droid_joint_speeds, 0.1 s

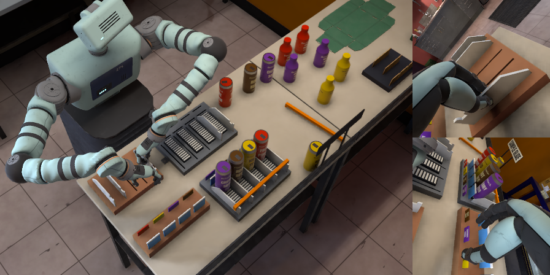R joints 88 72 -52 98 128 -81 12, 552 -179 182, 0 0 -100, 52 85 0, 46, tips 13 10 104, 20 68 105, 5 69 105. L joints 118 38 -99 106 118 -34 2, 416 -90 65, 0 0 -100, 1 100 0, 0, tips 14 -34 104, 19 -46 105, 4 -46 104. Torso joints 176. Base. Camera 1225 -535 1511, -42 38 -82, 68 74 0

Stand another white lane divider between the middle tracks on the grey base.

[0.00, 0.00, 0.00, 0.01, 0.00, 0.00, 0.00, 0.42, 0.000, 0.000, 0.000, 0.000, 0.000, 0.000, 0.000, 0.000, 0.000, 0.08, 0.08, 0.12, 0.01, 0.19, -0.16, -0.01, 1.00, 0.000, 0.000, 0.000, 0.000, 0.000, 0.000, 0.000, 0.000, 0.000, 0.000, 0.000, 0.000, 0.00]
